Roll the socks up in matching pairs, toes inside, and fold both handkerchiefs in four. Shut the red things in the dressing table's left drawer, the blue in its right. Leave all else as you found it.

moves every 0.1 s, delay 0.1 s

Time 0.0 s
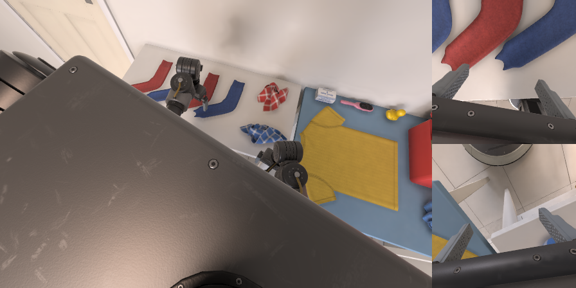C568 R561697299500600500418500557110e561641221 L481689376500600500582500443110e460639301 E535568

hold
E510492
E536472
E568447
E593428
E599423
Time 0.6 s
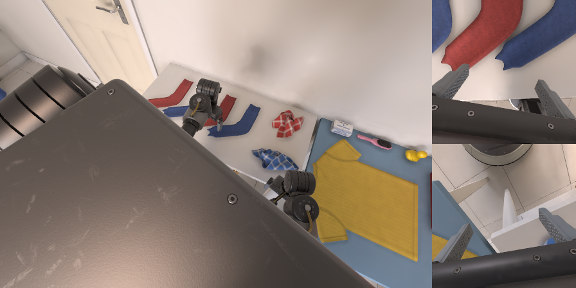C556 R577700277500600500438500578110e554644202 L521693373500600500562500422110e480643308 E551556

E584435
E552459
hold
hold
hold
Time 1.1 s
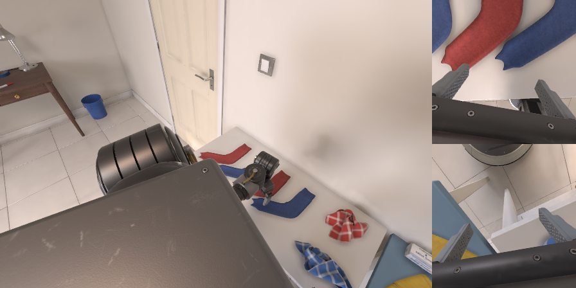C545 R585704256500600500458500591110e545647189 L554696363500600500542500409110e498646309 E565545

hold
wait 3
B500500504
B500500511
B500500519
B500500526
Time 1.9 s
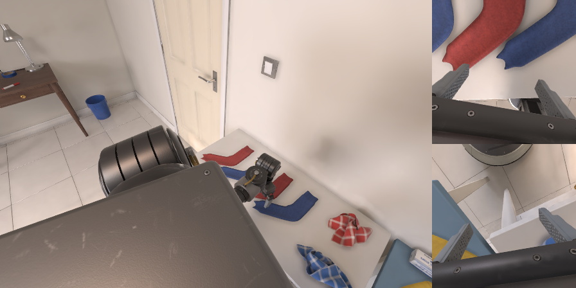C545 R585704256500600500458500591110e545647190 L554696363500600500542500409110e497646309 E565545

L499500501 B500500533
B500500540
L499500500 B500500547
B500500552
R499500501 L499500500 B500500558
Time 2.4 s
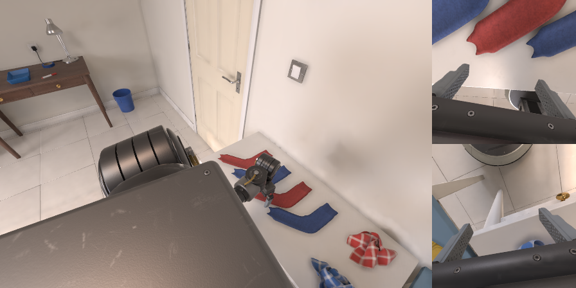C545 R585704256500600500458500591110e546647190 L554696363500600500542500409110e496646309 E565545

B500500562
B500500567
B500500572
B500500575
L499500500 B500500578
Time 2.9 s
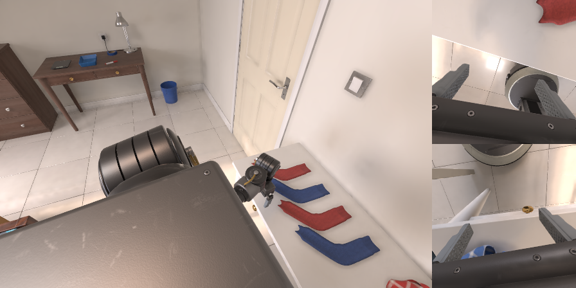C545 R585704256500600500458500591110e546647191 L554696363500600500542500409110e496646309 E565545

B500500581
B500500582
B500500583
B500500584
B500500583
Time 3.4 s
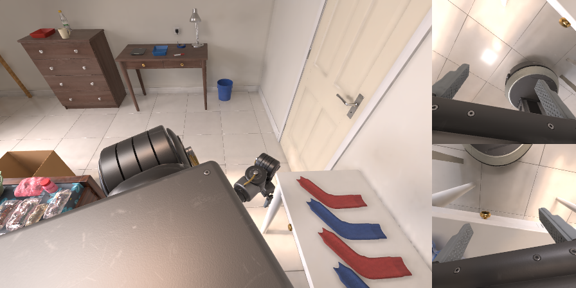C545 R585704256500600500458500591110e545647189 L553696363500600500542500409110e498646309 E565545

B500500582
B500500580
B500500578
B500500575
B500500572
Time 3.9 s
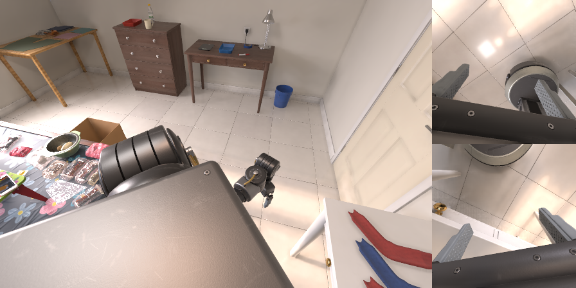C545 R585704256500600500458500591110e546647191 L553696363500600500542500409110e496646309 E565545

B500500568
B500500563
B500500557
B500500552
L501499499 B500500546
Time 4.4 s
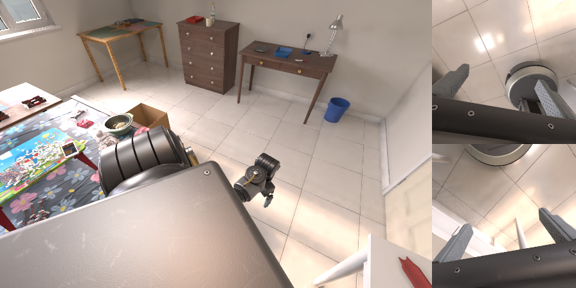C545 R585704256500600500458500591110e546647190 L554696363500600500542500409110e497646309 E565545

B500500540
B500500532
B500500526
R501500499 L501500500 B500500518
B500500511
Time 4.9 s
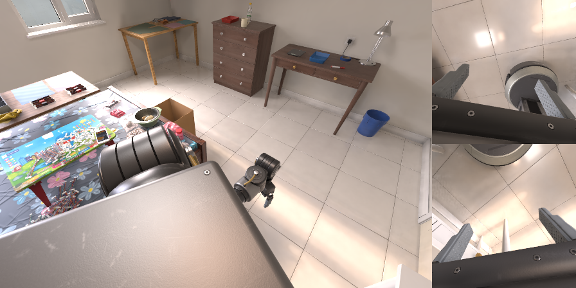C545 R585704256500600500458500591110e546647189 L554696363500600500542500409110e498646309 E565545

L501500499
hold
hold
hold
hold
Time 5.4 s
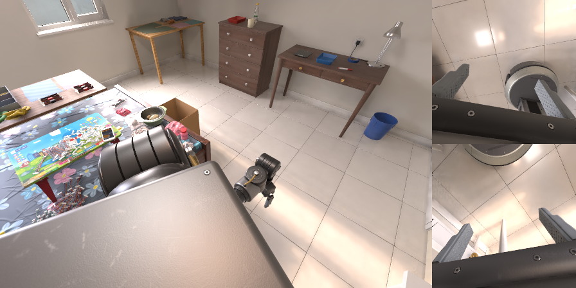C545 R585704256500600500458500591110e545647189 L554696363500600500542500409110e498646309 E565545

B503500500
B511500500
B522500500
B532500500
B542500501
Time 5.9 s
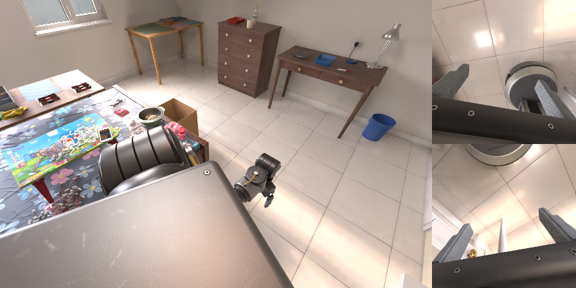C545 R585704256500600500458500591110e544647189 L554696363500600500542500409110e497646308 E565545

B550500501
B557500500
B561500500
B566500500
B567500500
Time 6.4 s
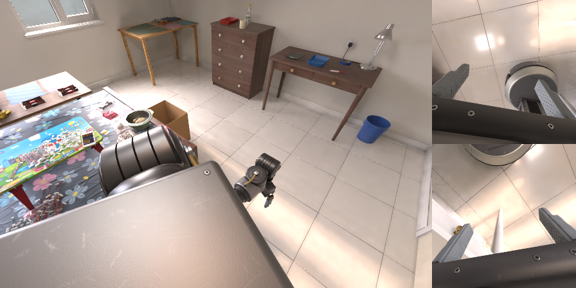C545 R585704256500600500458500591110e546647189 L554696363500600500542500409110e499646309 E565545

B566500500
B563500501
B559500501
B553500500
B546500500
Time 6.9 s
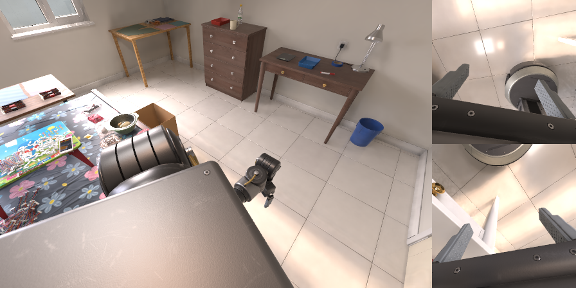C545 R585704256500600500458500591110e545647189 L554696363500600500542500409110e498646309 E565545

B537500500
B528500500
B517500500
hold
B501500495
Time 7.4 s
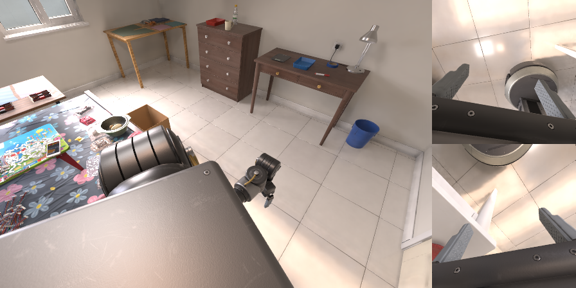C545 R584704256500600500458500591110e544647189 L553696363500600500542500409110e497646308 E565545

B500500487
B500500478
L503501500 B499500470
B500500463
R500500499 L501499499 B500500455
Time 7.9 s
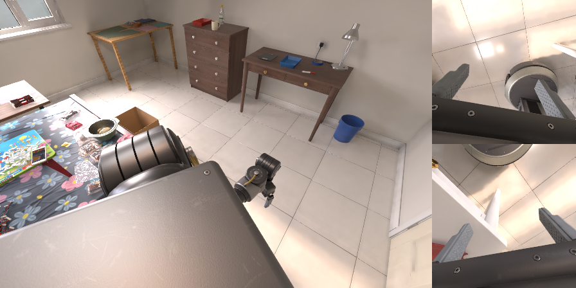C545 R585704256500600500458500591110e545647189 L554696363500600500542500409110e498646309 E565545

B500500449
R500500499 B500500442
B500500436
R501500499 B500500430
L501500499 B500500427
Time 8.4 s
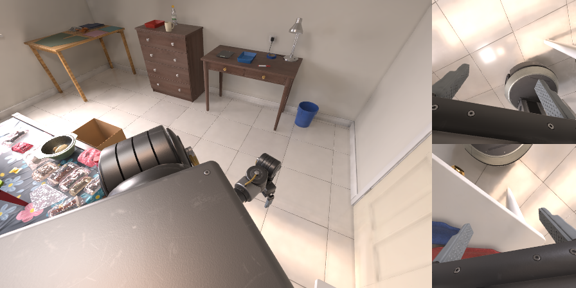C545 R585704256500600500458500591110e545647189 L554696363500600500542500409110e499646309 E565545

B500500424
B500500420
B500500419
B500500419
B500500418
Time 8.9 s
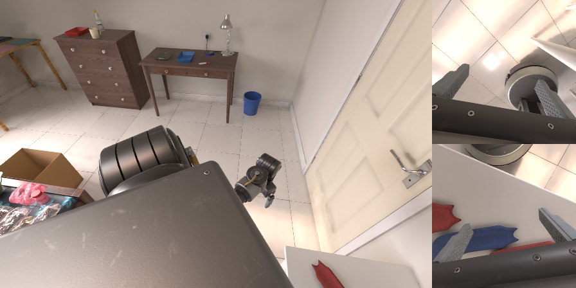C545 R585704256500600500458500591110e545647189 L555696363500600500542500409110e499646309 E565545

B500500418
B500500421
B500500424
B500500427
B500500431
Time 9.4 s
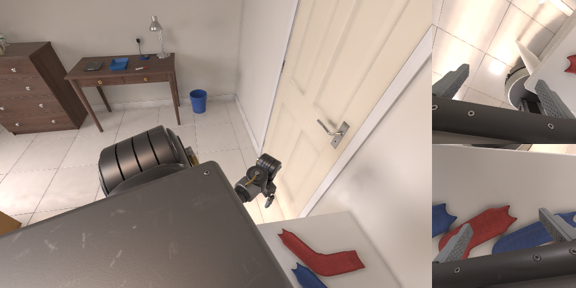C545 R585704256500600500458500591110e546647190 L555696363500600500542500409110e496646309 E565545

B500500436
B500500442
L499500500 B500500448
B500500455
B500500464
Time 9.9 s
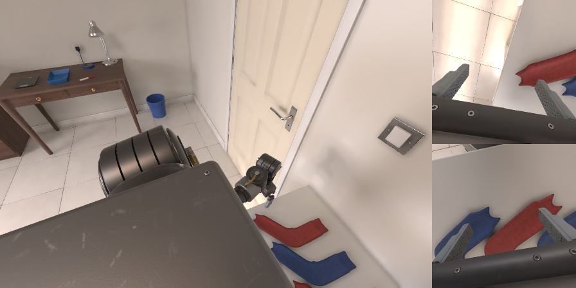C545 R585704256500600500458500591110e545647189 L554696363500600500542500409110e498646309 E565545

R499500501 L499500501 B500500471
B500500479
B500500487
L499500500
hold
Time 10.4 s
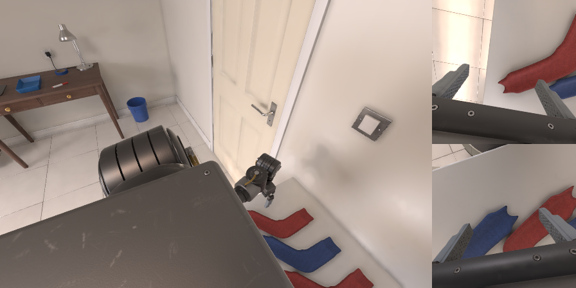C545 R585704256500600500458500591110e545647189 L554696363500600500542500409110e498646309 E565545

hold
hold
L500499500
hold
hold
hold
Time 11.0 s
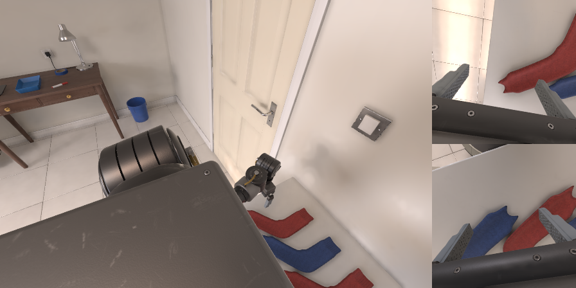C545 R585704256500600500458500591110e545647189 L554696363500600500542500409110e498646309 E565545

E492502
E470508
E438515
E405522
E378528
E361532
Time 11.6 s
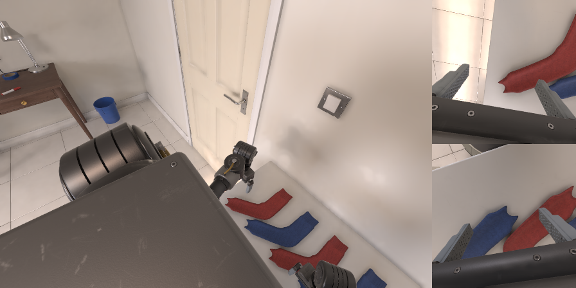C549 R575703278500600500435500576110e555646203 L516695372500600500565500424110e477645305 E549549

E356533
E364531
E383527
E413520
E448512
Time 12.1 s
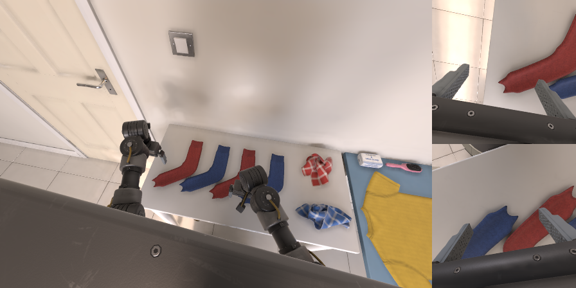C559 R523700316500600500400500509110e561643248 L415692343500600500600500491110e434642268 E505559

hold
hold
hold
hold
hold
hold
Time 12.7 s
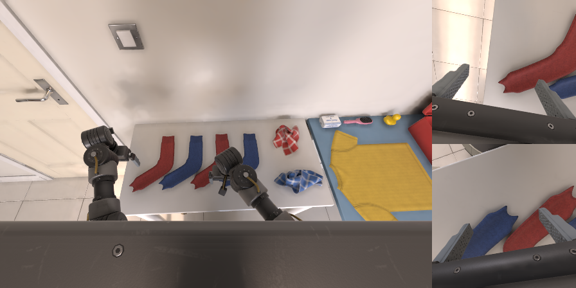C560 R516699318500600500400500501110e559643253 L406691335500600500600500499110e431641262 E500560

B501500501
B504500510
B511500526
R499500501 L499501500 B519501544
L498502501 B524501556
B526501560
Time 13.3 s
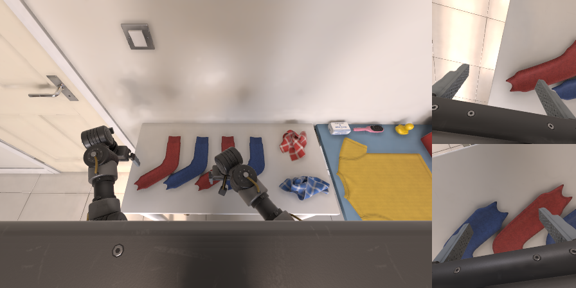C560 R515699318500600500400500500110e558643257 L405691335500600500600500499110e430642262 E500560

L499500500 B525501559
B521501551
B515501537
L501499499 B508500519
L502499500
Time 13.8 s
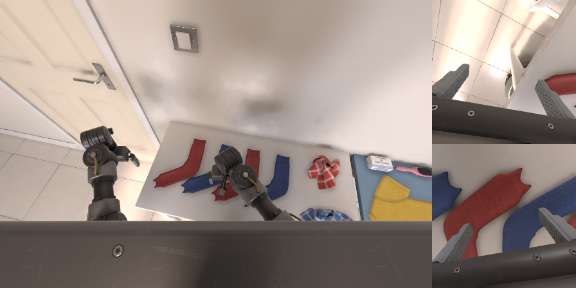C560 R516699317500600500400500500110e560643253 L405691334500600500600500499110e431641261 E500560

hold
hold
L500500500
hold
hold
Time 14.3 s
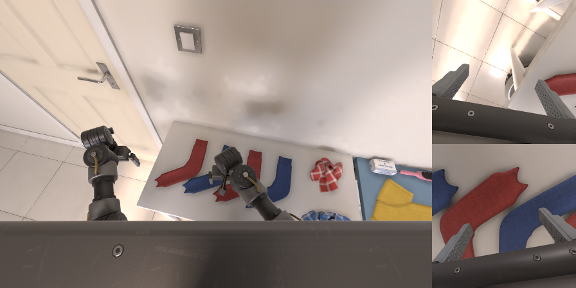C560 R515699318500600500400500500110e559643254 L406691335500600500600500499110e431641262 E500560

hold
hold
B500500498
B500500486
B500500468
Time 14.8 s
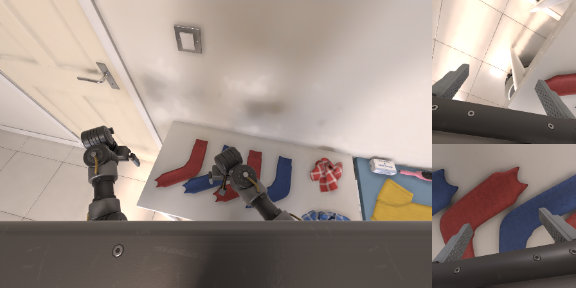C560 R515699318500600500400500500110e560643253 L406691335500600500600500499110e432641262 E500560

R501500500 L502500501 B500500454
B500500450
R502500500 B500500456
B500500471
L498500499
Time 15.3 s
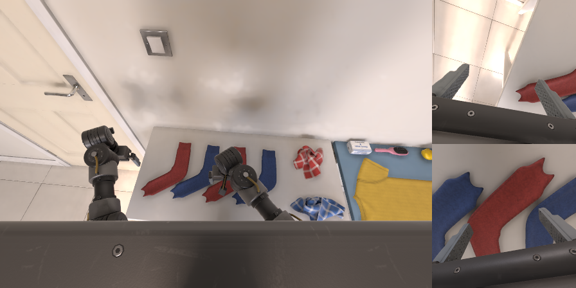C560 R515699318500600500400500500110e559643253 L406691335500600500600500499110e430641262 E500560

L497500499
R498500500 L498500499
hold
hold
hold
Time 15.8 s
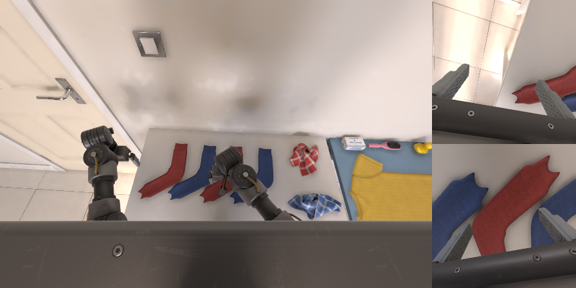C560 R515699318500600500400500501110e559643254 L406691335500600500600500499110e431641262 E500560

hold
hold
R507499497500499500500 L504501498500498500497
R517498493500497500500 L510501496500496500492
R527498489500496500500 L516501493500494500500
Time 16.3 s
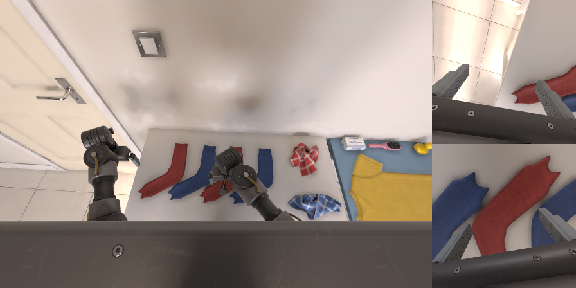C560 R519699316500600500400500498110e562643251 L408692334500600500600500502102e432642260 E500560

R534497487500495500500 L520501491500492500495
R537497485500494500500 L522503490500491500500
R538497485500494500500 L521503491500491500494
R537497486500494500500 L520503491500491500500
R537497486500494499500 L521502491500491500495
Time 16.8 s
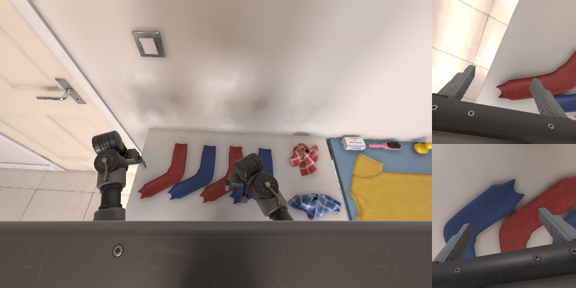C560 R535697310499600500401499489110e568644238 L417693330500600500599500516091e434643254 E500560

R538497485500494499500 L522503490500491500500
R537497485500494500500 L522503490500491500495
R537497485500494500500 L521503490500491499500
R536497486500494499500 L521502491500491499494
R537497486500494499500 L521503491500491500500
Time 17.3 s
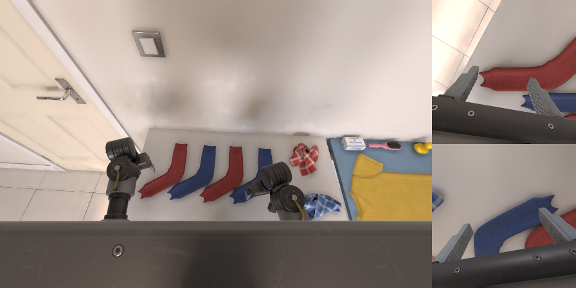C560 R555696302499600500402499478110e569643224 L428694325500600500594500533076e436644247 E500560

R537497486500494499500 L521503491500491500495
R536497485500494500500 L521502491500492500500
R537496486500494500500 L521503491500491500494
R537496486500494499500 L521503491500491500500
R537497486500494499500 L521503491500491499495
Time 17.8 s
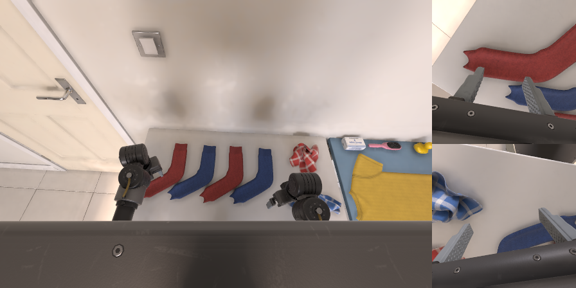C560 R577694293500600500406500466110e562642217 L441696319499600500587500550064e435644243 E500560

R537497486500494499500 L521503491500491499500
R537496486500494499500 L522503490500491500495
R537496486499494499500 L522502490500491500500
R537497486499495500500e497501508 L521503491500491500494
R537497486500495500500e502502508 L521503491500491500500
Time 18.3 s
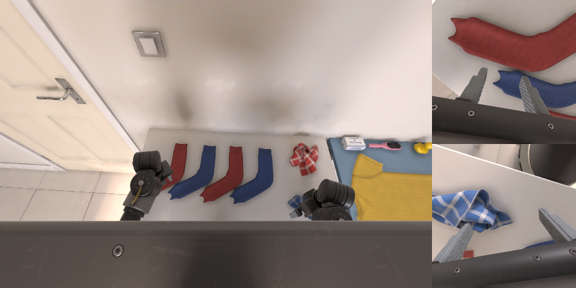C560 R595692286500600500410500456110e555641220 L451697315500600500578500562049e434644240 E500560

R536497486500494500500e506503507 L520503491500492500500
R529498489500495499500 L517502493500493499500
R522498493500497499500 L513501495500495499500
R511499497
L502500499500499500497
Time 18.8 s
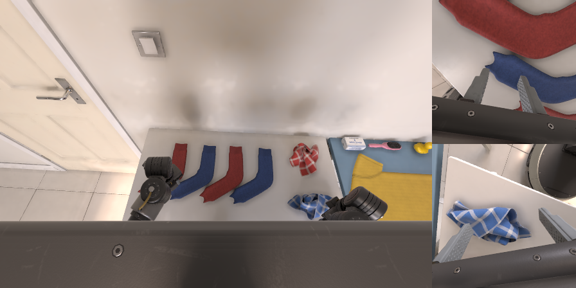C560 R610691280500600500414500449110e556642224 L460698311500600500570500571049e433644239 E500560

R500500500
hold
hold
L500500500
hold
hold
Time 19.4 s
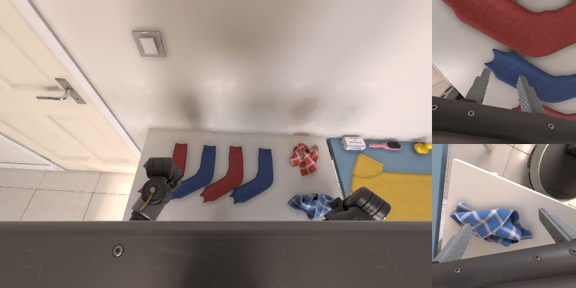C560 R610691280500600500414500449110e557642223 L460698311500600500570500572046e433644239 E500560

L500507500500501500500
L500513501500502500500
L500516500
L500516500500502500500
L500516500500502500500
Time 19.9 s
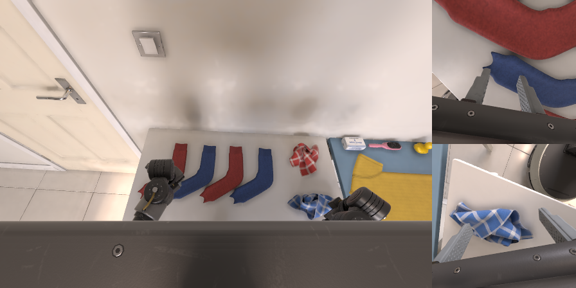C560 R610691280500600500414500449110e557642223 L460705311500600500571500570046e437644238 E500560

L500515500
L500510500500501500500
hold
hold
hold
L500501500
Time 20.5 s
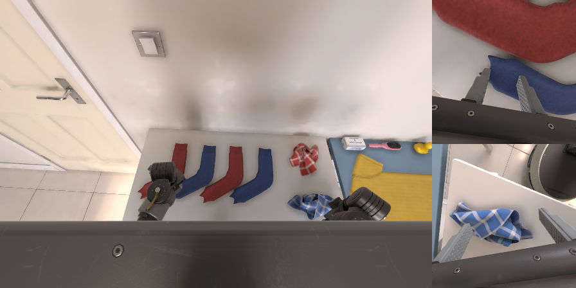C560 R610691280500600500414500449110e557642223 L460709311500600500573500569046e440644238 E500560

L500503500
L500504500
L500504500
L500504500
L500504500
